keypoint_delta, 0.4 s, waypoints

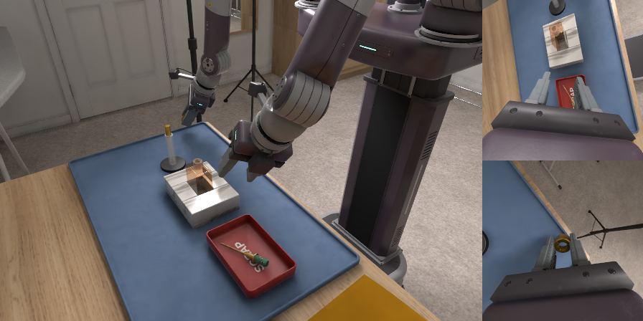R -172 514 970, -46 86 22, -6 -27 96, 29. L -11 393 530, -41 83 38, 91 35 20, 47. Base. Camera 1323, -1 57 82, 100 1 0

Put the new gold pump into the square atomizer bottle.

R500500500499492528502508472 L431464592501522442528499548 B500500500
